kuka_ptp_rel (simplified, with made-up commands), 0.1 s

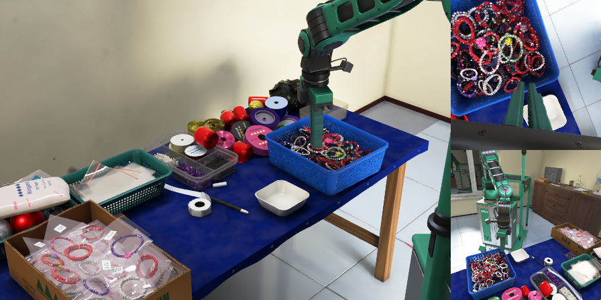R joints -28 55 14 77 23 49 98, 862 320 689, 0 -6 -100, -98 -19 1, 8. Camera -621 516 1509, 87 2 -49, 2 -100 -1

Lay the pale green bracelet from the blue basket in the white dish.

PTP_REL {A1 0.21, A2 -0.25, A3 -0.78, A4 0.37, A5 -1.40, A6 -0.39, A7 -3.18}
GRIP(18.0)
